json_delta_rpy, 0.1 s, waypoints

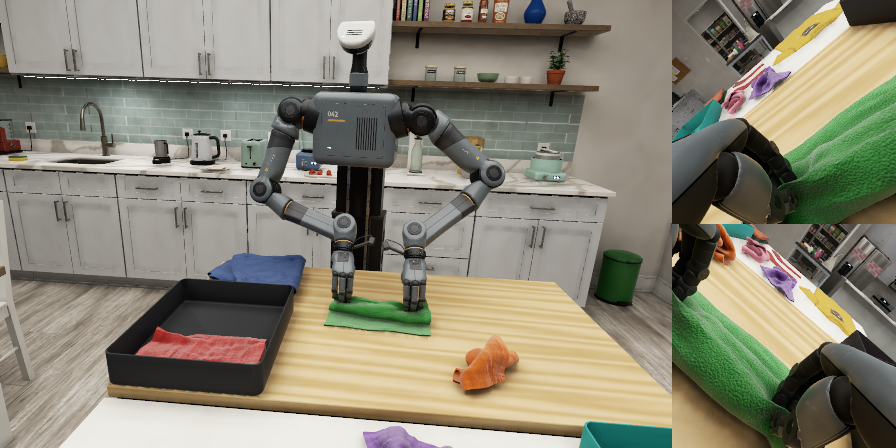R 396 52 824, 9 1 -100, 98 15 9, 4, tips 18 40 122, 25 61 124, 6 62 125, -13 56 121. L 404 240 826, 11 3 -99, -98 -14 -12, 3, tips 17 -39 122, 24 -58 124, 6 -60 124, -13 -54 121. Base. Camera 1534 261 1388, -94 -20 -28, -22 97 3

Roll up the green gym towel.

{"right": {"position": {"x": 8.8, "y": 2.5, "z": 8.8}, "rotation": {"roll": -1.0, "pitch": 6.6, "yaw": -0.1}, "grip": 0.00, "thumb": {"thumb_x": 1.1, "thumb_y": 11.1, "thumb_z": -4.2}, "index": {"index_x": -0.9, "index_y": -8.1, "index_z": -2.8}, "middle": {"middle_x": 0.0, "middle_y": -5.9, "middle_z": -2.0}, "ring": {"ring_x": -0.1, "ring_y": -0.4, "ring_z": -0.2}}, "left": {"position": {"x": 7.0, "y": 1.1, "z": 7.7}, "rotation": {"roll": -0.8, "pitch": 6.3, "yaw": -0.1}, "grip": 0.00, "thumb": {"thumb_x": 1.0, "thumb_y": -12.5, "thumb_z": -4.5}, "index": {"index_x": -0.8, "index_y": 8.0, "index_z": -2.9}, "middle": {"middle_x": 0.0, "middle_y": 5.1, "middle_z": -2.0}, "ring": {"ring_x": -0.1, "ring_y": 0.4, "ring_z": -0.1}}, "base": {"forward": 0.1, "left": 0.0, "turn_left": 0.0}}
